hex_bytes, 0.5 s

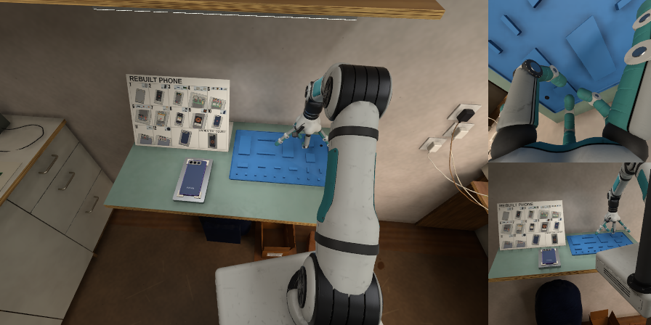R 253 765 698, 0 100 1, 9 -1 100, 26, tips 0 -21 133, 112 -36 129, 12 17 133, -13 16 133, -113 -36 129. Base. Camera 817, 0 80 61, 100 0 0

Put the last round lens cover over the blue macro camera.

3ED91287E82580E7FED51800800800800800800800800800800800800800800800800800800
